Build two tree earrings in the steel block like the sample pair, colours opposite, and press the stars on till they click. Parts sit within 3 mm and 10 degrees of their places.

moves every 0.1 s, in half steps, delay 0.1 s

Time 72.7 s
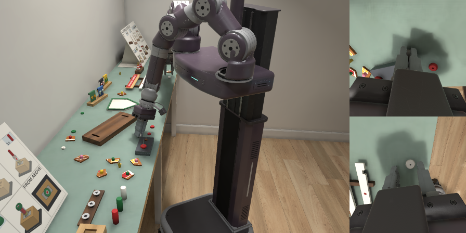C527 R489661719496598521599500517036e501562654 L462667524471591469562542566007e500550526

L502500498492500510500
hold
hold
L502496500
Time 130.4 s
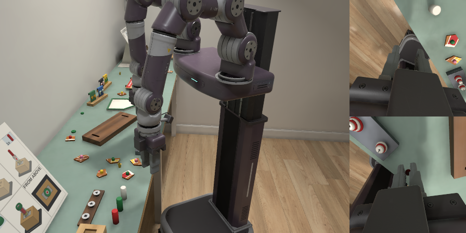C527 R468649523500600501418500557011e470522530 L485641434500600500434500575032e507521454

R520512433498492500500
R511514458
R505512480
hold
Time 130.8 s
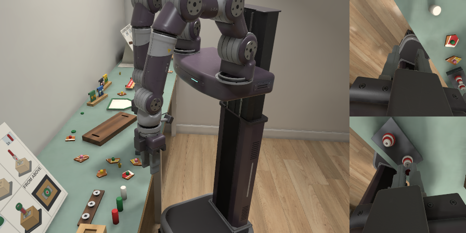C527 R472652511500600500415500553011e477526521 L485642434500600500434500575032e507521454

R500500500
hold
hold
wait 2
R498498504
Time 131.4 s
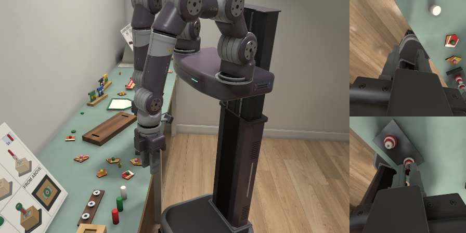C527 R472653510500600500415500553011e477527520 L485641434500600500434500575032e507521454

hold
R500498504
hold
hold
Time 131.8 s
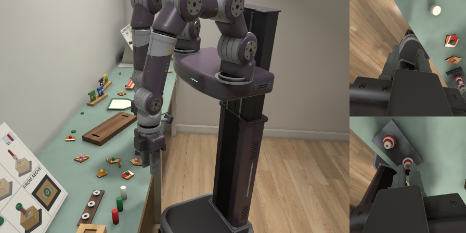C527 R471652510500600500415500553011e477527520 L485641434500600500434500575032e507521454

hold
R502502502500498500500
R502504500
R502506500
R502506502
